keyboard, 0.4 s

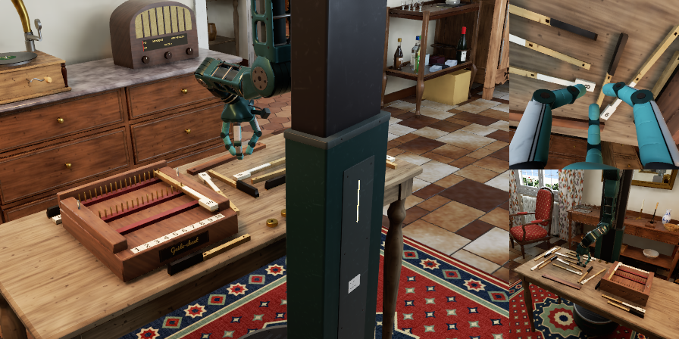R -56 583 1465, 3 100 -5, -90 1 -43, 30, tips 0 -23 152, 21 12 153, -20 12 153. Base. Camera 680, -1 40 92, 100 3 0

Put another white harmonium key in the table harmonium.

> d88 f21 w45 i2 e12 j2 x1
